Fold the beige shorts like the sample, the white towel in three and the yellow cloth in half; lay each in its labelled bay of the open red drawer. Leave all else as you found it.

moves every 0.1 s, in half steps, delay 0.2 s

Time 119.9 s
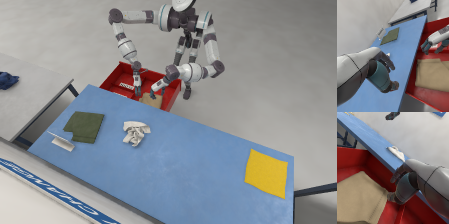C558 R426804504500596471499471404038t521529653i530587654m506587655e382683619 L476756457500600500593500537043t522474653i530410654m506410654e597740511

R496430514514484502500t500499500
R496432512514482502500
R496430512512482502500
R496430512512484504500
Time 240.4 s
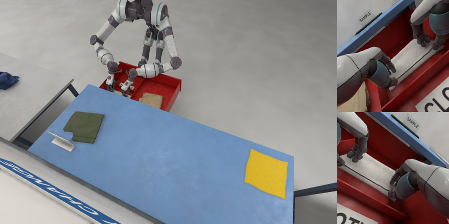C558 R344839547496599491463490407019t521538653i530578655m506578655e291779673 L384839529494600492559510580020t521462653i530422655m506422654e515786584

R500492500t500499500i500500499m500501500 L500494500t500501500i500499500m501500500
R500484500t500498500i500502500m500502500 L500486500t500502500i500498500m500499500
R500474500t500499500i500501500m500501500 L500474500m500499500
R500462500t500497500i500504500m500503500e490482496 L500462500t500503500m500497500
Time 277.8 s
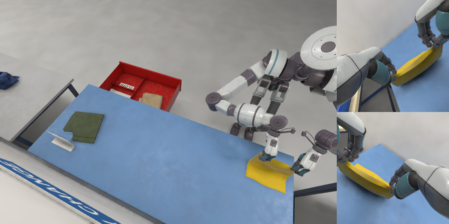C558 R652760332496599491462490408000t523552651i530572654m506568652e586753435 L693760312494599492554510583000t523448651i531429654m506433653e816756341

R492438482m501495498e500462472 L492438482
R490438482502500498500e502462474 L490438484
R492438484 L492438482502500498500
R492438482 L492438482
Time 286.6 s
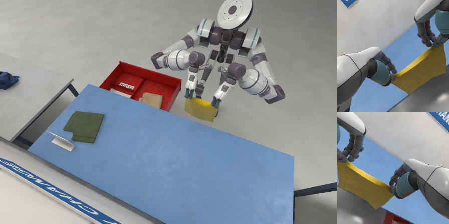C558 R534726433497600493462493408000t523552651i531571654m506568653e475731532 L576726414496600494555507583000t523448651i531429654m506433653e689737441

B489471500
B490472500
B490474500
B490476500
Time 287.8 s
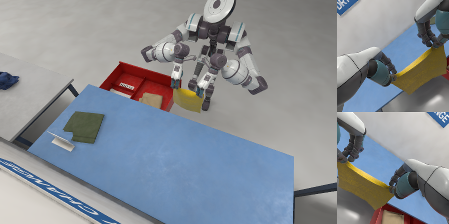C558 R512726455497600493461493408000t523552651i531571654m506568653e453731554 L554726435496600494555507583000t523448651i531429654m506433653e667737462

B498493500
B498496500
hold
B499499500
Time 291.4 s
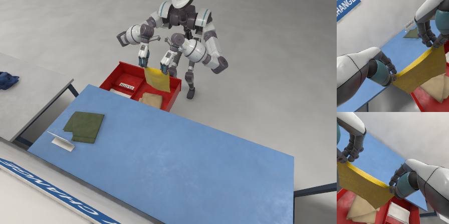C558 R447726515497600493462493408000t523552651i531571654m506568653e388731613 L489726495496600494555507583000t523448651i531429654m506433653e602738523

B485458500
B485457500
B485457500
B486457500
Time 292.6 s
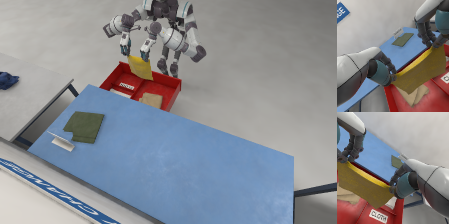C558 R406726552497600493462493408000t523552651i531571654m506568653e347731651 L448726533496600494555507584000t523448651i531429654m506433653e561738561

B487462500
B487463501
B487464500
B488465500
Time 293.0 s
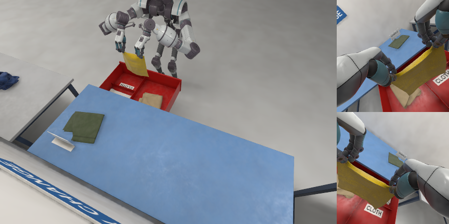C558 R394726564497600493462493408000t523552651i531571654m506568653e335731662 L436726544496600494554507584000t523448651i531429654m506433653e548738572

B488466500
B489467501
B489469500
B490470500
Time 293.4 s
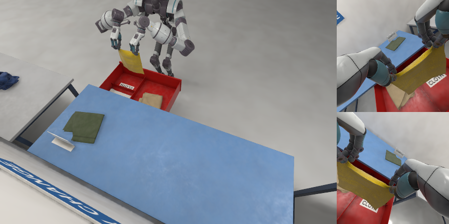C558 R383726574497600493462493408000t523552651i531571654m506568653e324731672 L425726555496600494554507584000t523448651i531429654m506433653e537737583

B490472500
B491473500
B491475500
B492476500
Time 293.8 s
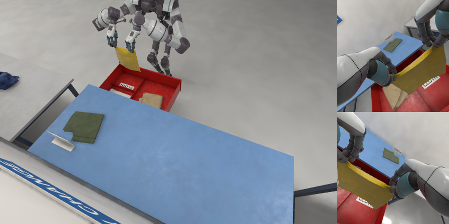C558 R375726581497600493462493408000t523552651i531571654m506568653e316731679 L416726562496600494554507584000t523448651i531429654m506433653e530737589

B492478500
B493480500
B494482500
B494483500
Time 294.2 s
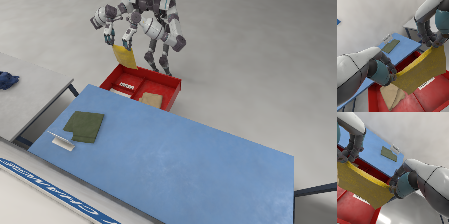C558 R367726588497600493462493408000t523552651i531571654m506568653e308731686 L409726569496600494554507584000t523448651i531429654m506433653e522737596

B495485500
B495487501
B496489500
B497490500
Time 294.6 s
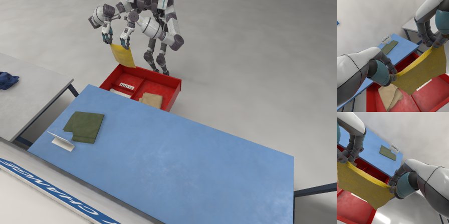C558 R361726594497600493462493408000t523552651i531571654m506568653e302731692 L403726574496600494554507584000t523448651i531429654m506433653e516737602

B498492500
B498494500
hold
B499499500
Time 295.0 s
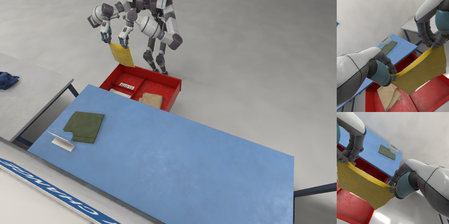C558 R358726596497600493462493408000t523552651i531571654m506568653e299731694 L400726577496600494554507584000t523448651i531429654m506433653e513737605

hold
hold
hold
hold
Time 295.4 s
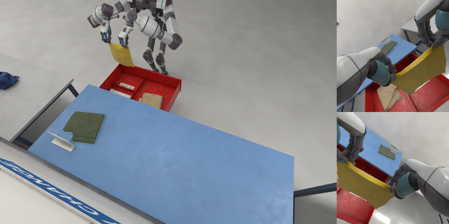C558 R359726596497600493462493408000t523552651i531571654m506568653e299731695 L400726577496600494554507584000t523448651i531429654m506433653e513737605

hold
hold
hold
hold
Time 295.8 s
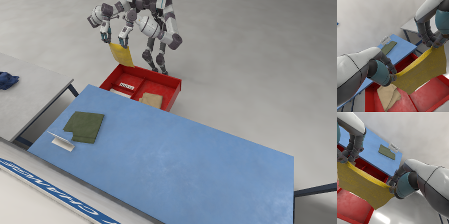C558 R358726596497600493462493408000t523552651i531571654m506568653e299731695 L400726577496600494554507584000t523448651i531429654m506433653e513737605

hold
hold
hold
hold
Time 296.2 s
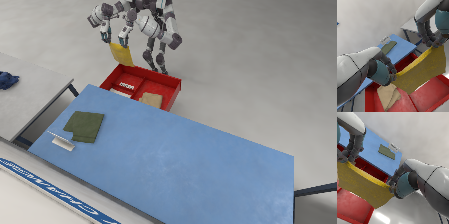C558 R359726596497600493462493408000t523552651i531571654m506568653e299731695 L400726577496600494554507584000t523448651i531429654m506433653e513737605

hold
hold
hold
hold
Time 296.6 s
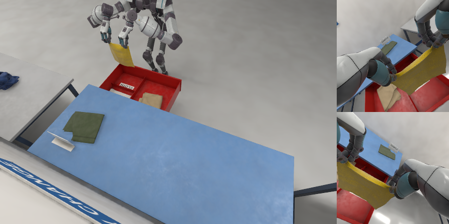C558 R359726596497600493462493408000t523552651i531571654m506568653e299731695 L400726577496600494554507584000t523448651i531429654m506433653e513737605

R502510500 L502510500
R506520500 L506520500
R510534500 L510534502
R512542500500498500500 L512544502
R514550500 L514550502500498500500
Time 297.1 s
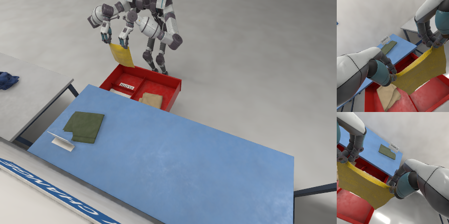C558 R359729596497600493462493408000t523552651i531571654m506568653e299734695 L401729577496600494554507584000t523448651i531429654m506433653e515740606

R512548500 L512548502
R512548500 L512548502
R512548500 L512548502
R512548502500498498500e498522512 L512548502
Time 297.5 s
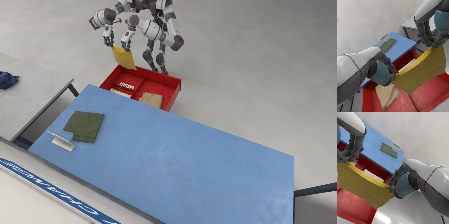C558 R362739596497600494463493407000t523552651i531571654m506568653e300740697 L404739577496600494554507584000t523448651i531429654m506433653e520746609

R510548502 L510548502e522518512
R504548504 L506548504502498498500e520514510
R502548504 L502548506e514520512
R502550506502500500500 L502550506e512524514
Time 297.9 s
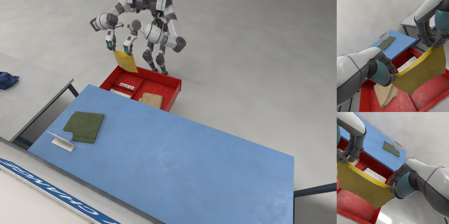C558 R364748597498600494464493407000t523552651i531571654m506568653e299743699 L406748578496600494554507584000t523448651i531429654m506433653e524750611

R502550506 L502550504
R504550504 L504550504
R502550504 L504550506
R502550506 L502548504
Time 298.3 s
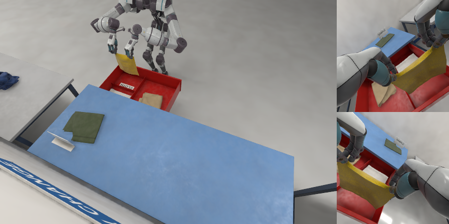C558 R364758598498600495464494407000t523552651i531571654m506568653e299748702 L406758579497600495553506585000t523448651i531429654m506433653e526754613

R502548506 L502548504502500500500
R502550504502500498500 L502548504
R500550502 L502550504
R500550502e500516512 L500550502500500498500
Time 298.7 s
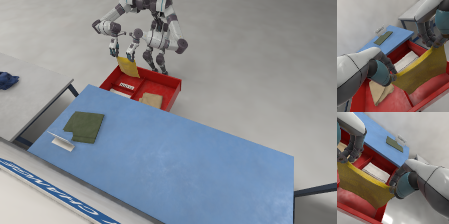C558 R365768599498600495464494407000t523552651i531571654m506568653e300754705 L407768580497600495553506585000t523448651i531429654m506433653e529759616

R500548502502500500500 L500550502e508514510
R500548502 L500550502502500498500e510512510
R502548500 L502548500
R502542502 L500542502
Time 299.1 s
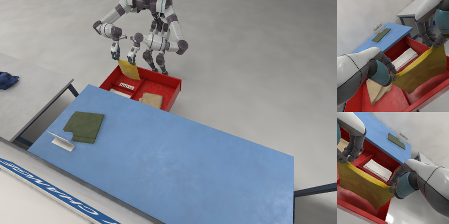C558 R365779599499600496464496407000t523552651i531571654m506568653e300758708 L407779580498600496553505585000t523448651i531429654m506433653e531763619

R500528500 L500528500
R500514500 L500514500
hold
R500500500
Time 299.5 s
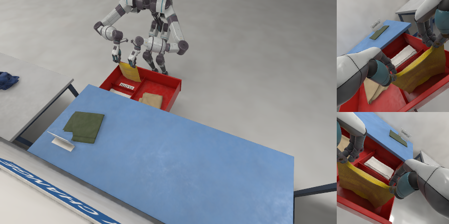C558 R365788599499600496464496407000t523552651i531571654m506568653e300762710 L407787581498600497553504585000t523448651i531429654m506433653e532766621

hold
hold
hold
hold
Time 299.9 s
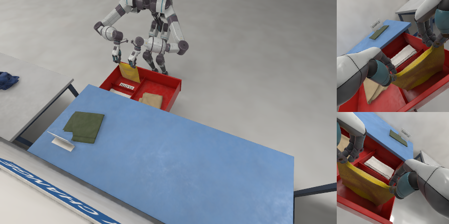C558 R365788599499600496464496407000t523552651i531571654m506568653e300762710 L407788581498600497553504585000t523448651i531429654m506433653e532766621

hold
hold
hold
hold
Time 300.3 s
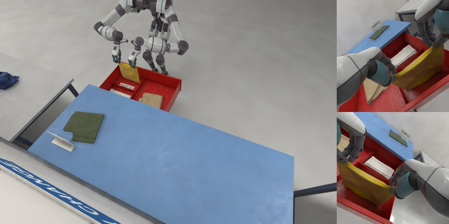C558 R365788599499600496464496407000t523552651i531571654m506568653e300762710 L407788581498600497553504585000t523448651i531429654m506433653e532766621

R500500500502500500500
hold
hold
hold
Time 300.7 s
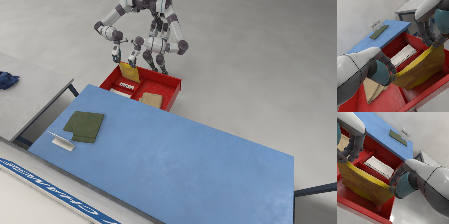C558 R365788599499600497464497407000t523552651i531571654m506568653e301762710 L407788581498600497553504585000t523448651i531429654m506433653e532766621

hold
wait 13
R498504496 L498504496
R496510490 L496510490502502500500
R492518482 L492518482
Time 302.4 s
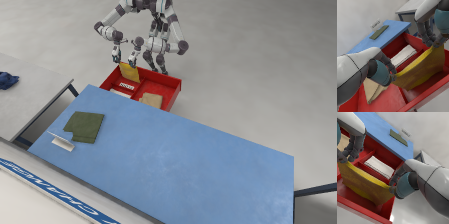C558 R365788599499600497464497407000t523552651i531571654m506568653e301762710 L407788581498600497553504585000t523448651i531429654m506433653e532766621

R490522476502500498500 L490522476502500500500
R488524474 L490524476502500500500
R488524476502502500500 L490522476
R488526478502502500500 L490522476502500498500
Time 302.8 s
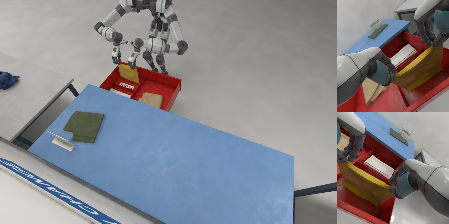C558 R364792595500600498464498407000t523552651i531571654m506568653e302763709 L405791577499600498554502584000t523448651i531429654m506433653e530768621

R490524476 L490524476
R490524476502500498500 L490526476502500500500
R490526476e504500490 L490526478502500500500
R490526476502500500500 L490524476502500498500e486500494
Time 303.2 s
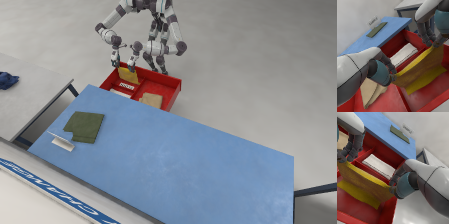C558 R361797590500600500463500407000t523552651i531571654m506568653e304764707 L403796572500600500554500584000t523448651i531429654m506433653e527769621

R488524476502500500500 L488524476
R488524476 L488524476
R490526478502500498500 L490528478502500500500
R492526480 L492526478
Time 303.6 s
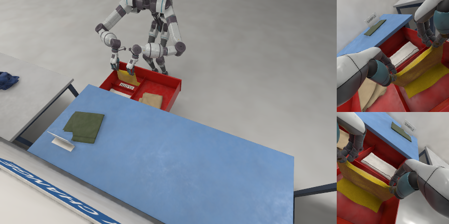C558 R359801586500600502463502407000t523552651i531571654m506568653e305764705 L401801567501600501554499584000t523448651i531429654m506434653e524769620

R490526478502500500500 L490526478502500498500
R490528478502500500500 L490528478502500498500
R490528478 L490528480502500498500
R490528480502500498500 L492528480
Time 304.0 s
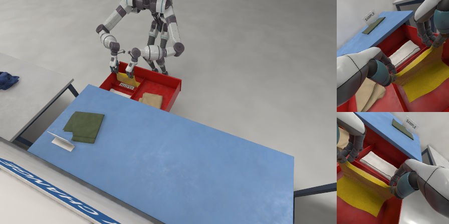C558 R357808581501600504463504407000t523551651i531571654m506568653e308766702 L399807562502600503554496584000t523448651i531429654m506434653e520771620

R492528480 L492528480502500500500
R492530486502500500500 L494532484
R496534492502500500500 L494532490502500498500
R498528494 L496528496
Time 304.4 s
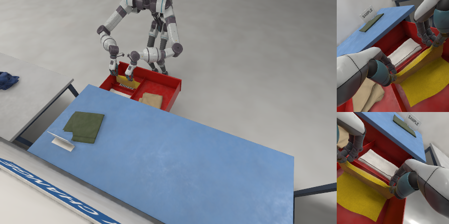C558 R355813577502600505463506407000t523551651i531571654m506568653e310767701 L397812558503600505554495584000t523448651i531429654m506434653e517772620

R498520496500500498500 L498520498e498500500
L502510500500500500500
R500502500500500500500 L502500498
hold
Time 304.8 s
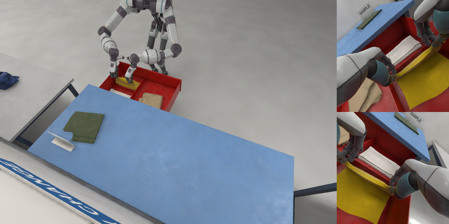C558 R355819575503600507463508407000t523551651i531571654m506568652e311770700 L396819557504600506554493584000t523448651i531430654m506434653e515773620

hold
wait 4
L500502500
R502504506 L502504506
R506508512e494498506 L504508512
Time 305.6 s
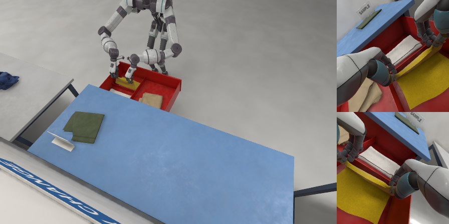C558 R355819575503600507463507407000t523551651i531571654m506568652e311770700 L397818557503600506554493584000t523448651i531430654m506434653e515773620

R510512520 L508512518
R512514524 L510516522
R512520528 L512520524
R512520526 L510520526
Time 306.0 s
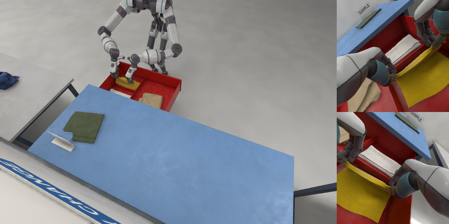C558 R356820578503600507463507407000t523551651i531571654m506568652e310770702 L397820559503600506554493584000t523448651i531430654m506434653e517774621

R512520526 L510520524502498500500
R512520526 L512520524
R514522526500498500500 L512522524
R512522524 L512522524
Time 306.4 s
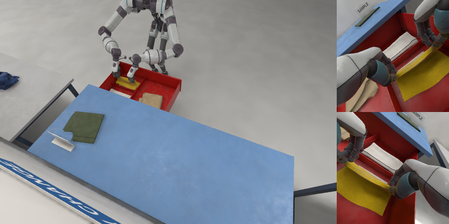C558 R359825584503600507463507407000t523551651i531571654m506568652e310773707 L400825565503600506553493585000t523448651i531430654m506434653e521777624

R510522522 L510522520
R508526520 L508526520
R508528520 L508528518
R508528518e498508512 L508528516e510506508
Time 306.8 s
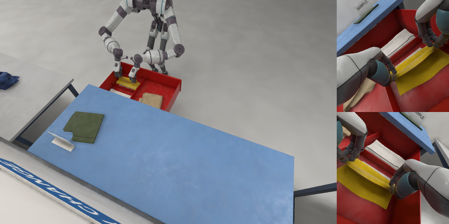C558 R361829589503600506464507407000t523551651i531571654m506568652e309776710 L402829569503600507553493585000t523448651i531430654m506434653e524780627

R508530516e500506510 L508530514e510506508
R506530514 L506530512e506508508
R504526510 L504526508
R502520504 L502520504
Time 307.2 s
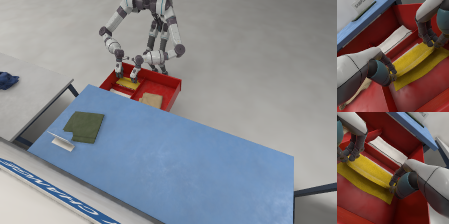C558 R363835592503600506464507407000t523551651i531571654m506568652e309778713 L404835573503600507553492585000t523448651i531430654m506434653e526782629

R502510500 L500510502
hold
hold
hold
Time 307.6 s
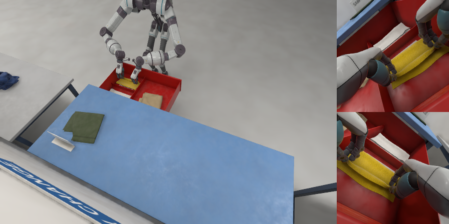C558 R363839593503600507464507407000t523551651i531571654m506568652e310779713 L404839574503600507553493585000t523448651i531430654m506434653e526783630

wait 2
L502500500
hold
L502500500
hold
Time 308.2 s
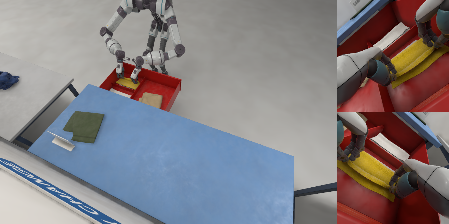C558 R363839593503600507464507407000t523551651i531571654m506568652e310779713 L404839574503600507553493585000t523448651i531430654m506434653e527783630

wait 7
R500498500504500500500 L500500498502500498500
R500498500508500498500 L500498498506500498500
R498496498512500496500 L498496496512500496500
R498496498514502494500 L498496496516500496500
R498496496516502494500 L498494496518500496500
